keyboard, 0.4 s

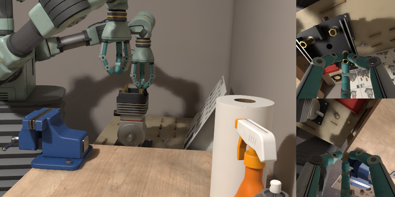R -95 145 1118, 0 100 0, -10 0 -100, 16, tips 0 -16 147, 14 9 147, -14 8 146. L -16 239 1397, 0 100 1, -6 -1 100, 10, tips 0 13 146, 11 -7 146, -12 -6 146. Base. Camera 494, 1 21 98, 100 -3 0

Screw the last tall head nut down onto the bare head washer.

R> x1 L> e45 x1 thumb 0 -14 -9 index -17 10 -15 middle 17 9 -14
